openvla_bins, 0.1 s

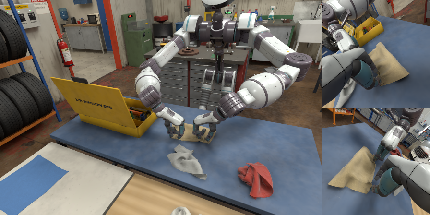R 72 144 986, 7 85 51, 90 17 -41, 9, tips 22 38 153, 23 79 155, 9 55 93. L 214 149 961, 7 86 51, 90 17 -41, 9, tips 21 -37 153, 23 -79 155, 9 -55 93. Base. Camera 668, -7 -86 -51

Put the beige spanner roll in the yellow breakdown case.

128 123 126 129 132 130 18 128 128 128 128 128 128 128 128 128 129 124 125 128 126 127 19 128 128 128 128 128 128 128 128 128 128 128 128
